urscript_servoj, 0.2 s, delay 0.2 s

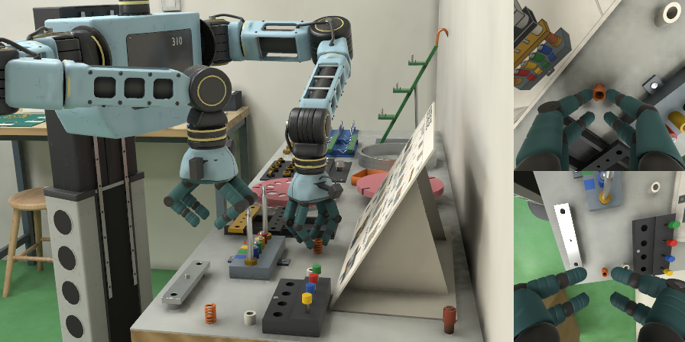R joints 95 66 -101 122 -92 84 -136, 403 -241 951, 0 0 -100, 98 20 0, 26, tips 19 -21 109, 19 21 109, -19 21 109, -19 -20 109. L joints 92 20 -116 97 -91 65 -40, 426 42 846, 0 0 -100, -47 -88 0, 15, tips 19 15 131, 19 -15 130, -19 -14 130, -19 14 130. Torso joints 712. Base. Camera 1009 -1029 1302, -53 81 -25, 84 54 -4
servoj([1.6570, 1.1480, -1.7575, 2.1303, -1.6047, 1.4586, -2.3662]) # right
rq_move(196) # right
set_thumb([0.019, -0.021, 0.109]) # right
set_index([0.019, 0.021, 0.109]) # right
set_middle([-0.019, 0.021, 0.109]) # right
set_ring([-0.019, -0.020, 0.109]) # right
servoj([1.6101, 0.3411, -2.0273, 1.6997, -1.5958, 1.1275, -0.6993]) # left
rq_move(222) # left
set_thumb([0.019, 0.015, 0.131]) # left
set_index([0.019, -0.015, 0.130]) # left
set_middle([-0.019, -0.014, 0.130]) # left
set_ring([-0.019, 0.014, 0.130]) # left
set_torso([0.712])
set_base([0.000, 0.000, 0.0000])

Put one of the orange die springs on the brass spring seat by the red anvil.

rq_move(194) # right
set_ring([-0.019, -0.021, 0.108]) # right
servoj([1.6379, 0.3539, -2.0083, 1.7229, -1.5737, 1.1529, -0.6993]) # left
rq_move(255) # left
set_thumb([0.019, 0.008, 0.129]) # left
set_index([0.019, -0.006, 0.127]) # left
set_middle([-0.019, -0.006, 0.128]) # left
set_ring([-0.019, 0.006, 0.128]) # left
set_base([0.000, 0.000, -0.0002])
